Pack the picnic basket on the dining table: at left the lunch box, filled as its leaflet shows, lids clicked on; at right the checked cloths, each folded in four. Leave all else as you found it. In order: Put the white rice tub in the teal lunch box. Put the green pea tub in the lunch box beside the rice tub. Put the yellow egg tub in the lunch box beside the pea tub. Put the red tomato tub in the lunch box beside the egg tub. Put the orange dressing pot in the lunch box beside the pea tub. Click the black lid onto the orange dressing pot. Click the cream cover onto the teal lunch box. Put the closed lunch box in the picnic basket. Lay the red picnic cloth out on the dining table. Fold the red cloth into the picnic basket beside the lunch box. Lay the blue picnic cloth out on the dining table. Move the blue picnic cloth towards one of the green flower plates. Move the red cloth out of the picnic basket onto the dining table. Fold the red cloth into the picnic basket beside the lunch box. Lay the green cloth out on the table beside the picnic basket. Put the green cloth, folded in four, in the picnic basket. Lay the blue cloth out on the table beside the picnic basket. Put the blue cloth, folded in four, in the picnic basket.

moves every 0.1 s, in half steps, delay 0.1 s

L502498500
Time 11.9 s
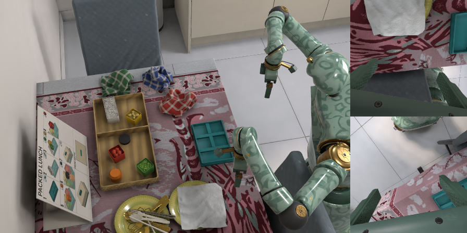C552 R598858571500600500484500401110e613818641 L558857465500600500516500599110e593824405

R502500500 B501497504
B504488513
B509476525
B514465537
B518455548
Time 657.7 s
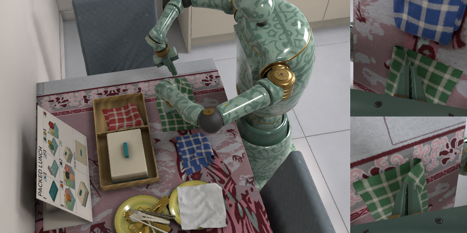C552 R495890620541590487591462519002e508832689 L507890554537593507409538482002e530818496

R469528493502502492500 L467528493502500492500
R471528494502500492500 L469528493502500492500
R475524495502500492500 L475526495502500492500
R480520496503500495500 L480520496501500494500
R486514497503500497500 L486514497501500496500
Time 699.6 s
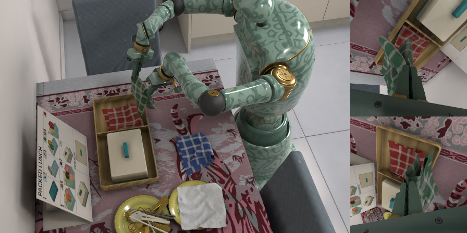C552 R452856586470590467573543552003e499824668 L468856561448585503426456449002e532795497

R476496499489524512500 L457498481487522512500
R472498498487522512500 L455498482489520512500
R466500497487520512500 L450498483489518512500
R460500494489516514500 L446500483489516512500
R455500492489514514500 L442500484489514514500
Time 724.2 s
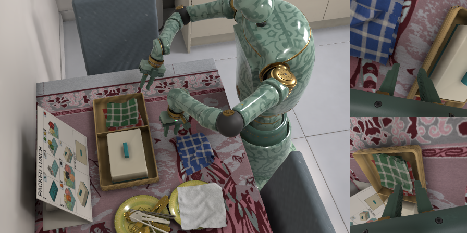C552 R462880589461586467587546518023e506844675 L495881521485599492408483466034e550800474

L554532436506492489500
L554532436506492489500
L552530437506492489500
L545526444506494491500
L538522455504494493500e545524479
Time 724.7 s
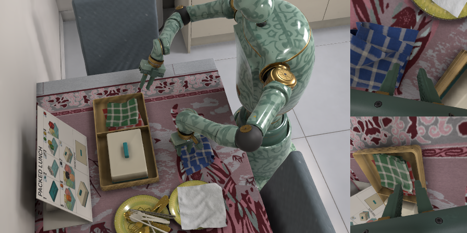C552 R462880589461586467587547518023e506844675 L509890503496600498409495458034e566805464

L530516465503496495500
L521510476503496495500
L511506488
hold
hold
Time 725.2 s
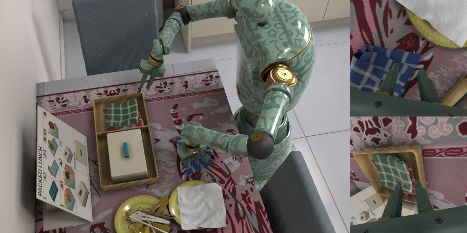C552 R462880589461586467587546518023e506843675 L515893497500600500411500455034e571808461

L502498500
L502500500500500500503
L502510498500502500500
L505522497
L507534495498502500500
L508540493498502502500
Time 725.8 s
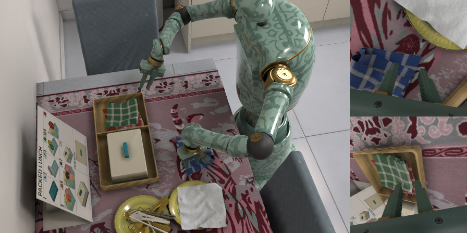C552 R462880589461586467587546518023e506843675 L515897496500600500410500456037e571810461

L507538495500502502500
L507530497
L502520498500502500500
L502512500
L500506500
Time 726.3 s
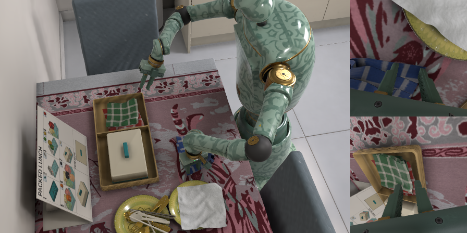C552 R462880589461586467587547518023e506843675 L516905495500600500409500458037e570813462

hold
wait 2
L502500500
L502502500
L502504500
hold
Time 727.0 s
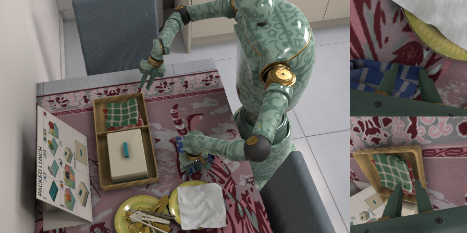C552 R462880589461586467587547518023e506843675 L516906495500600500409500458037e569814462

L500504500500500500497
L500504500500500500496
hold
L500504500500500500503
hold
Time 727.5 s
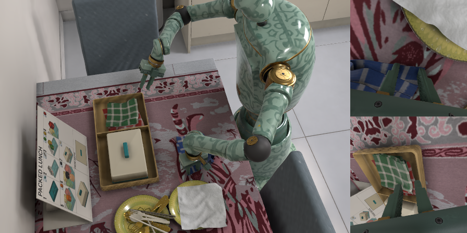C552 R462880589461586467587547518023e507843675 L516906495500600500409500458036e569814462

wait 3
L502502500500500500496
hold
hold
L500504500
L500504500500500500495
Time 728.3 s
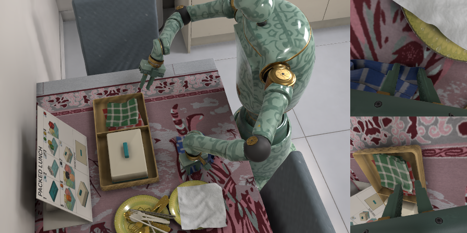C552 R462880589461586467587547518023e506843675 L516906495500600500409500458033e569814462

hold
hold
hold
L502502500500500502496
hold
hold
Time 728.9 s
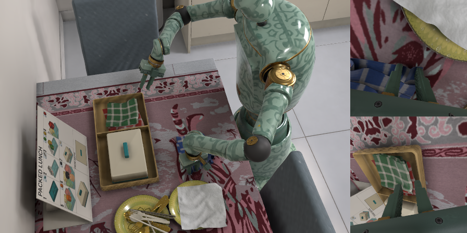C552 R462880589461586467587547518023e506843675 L516906495499600500409499458024e570814462

L500504500
L500504500500500500496
hold
L500502498
hold
L500504498498498500496
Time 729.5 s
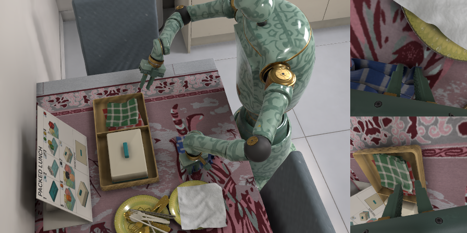C552 R462880589461586467587547518023e506843675 L516906495500600500409500458020e570814462

hold
L500502500500500500500
hold
L500504498500500500495
hold
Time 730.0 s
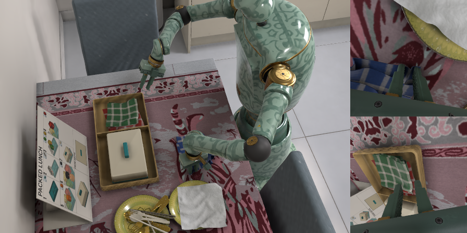C552 R462879589461586467587547518023e506843675 L516906495500600500409500458012e569814462

hold
hold
L500502500500500500497
hold
L500504500
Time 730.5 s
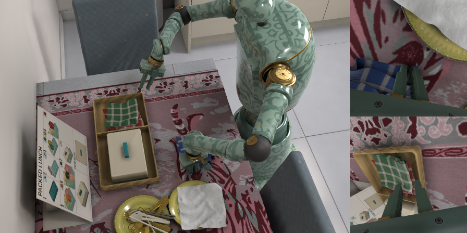C552 R462879589461586467587547518023e506843675 L516906495500600500409500458008e569814462

hold
L502504498500500500495
hold
L502502500
hold
L500504500
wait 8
L500500500
hold
hold
hold
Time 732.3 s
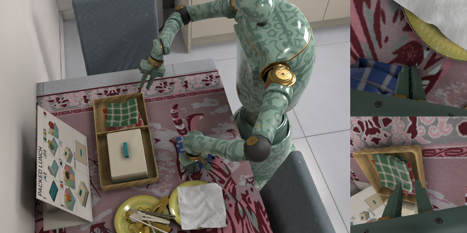C552 R462879589461586467587547518023e506843675 L516906495500600500409500458003e569814462

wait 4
L500500500500500500510
L500500500500500500505
hold
L502500500
L502500500500500500495
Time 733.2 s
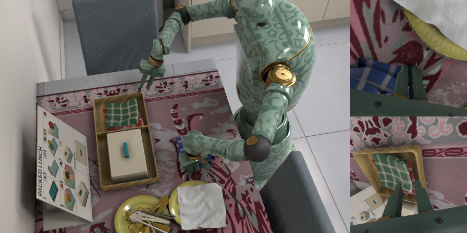C552 R462879589461586467587547518023e506843675 L516906495500600500409500458005e569814462

hold
hold
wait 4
R502494502498500498506 L502496500
R505490503495498493508 L502490500
R509488506492496490500 L500478502498500502500
